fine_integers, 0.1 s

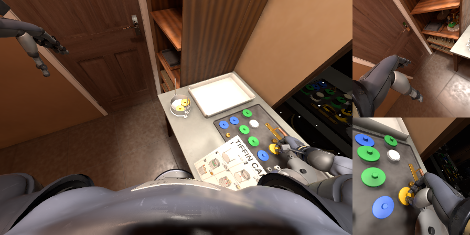R 295 -548 854, 0 -1 -100, 92 -40 0, 2, tips 15 33 124, 16 56 126, 6 44 70, -10 40 62, -21 40 56. L 479 401 1242, 0 0 -100, -100 0 0, 96, tips 15 12 123, 21 -106 124, 4 -106 125, -13 -107 122, -28 -104 102. Base. Camera 117 0 1485, 51 0 -86, 0 -100 0
29478,-54849,85420,26263,17124,-28,199,1504,3303,12445,1601,5636,12580,639,4368,6980,-955,3994,6216,-2084,3956,5604,47943,40112,124241,22219,-22201,-1,9600,1510,1200,12309,2107,-10566,12423,400,-10620,12530,-1251,-10690,12154,-2811,-10438,10221,0,0,0

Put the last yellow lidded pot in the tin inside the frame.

29484,-54850,85510,26277,17152,-55,0,1691,4676,11990,1811,4490,12137,636,4359,6851,-958,3996,6016,-2078,3954,5456,47975,40102,124237,22219,-22203,-2,9600,1510,1200,12309,2107,-10566,12423,400,-10620,12530,-1251,-10690,12154,-2811,-10438,10221,6,0,5
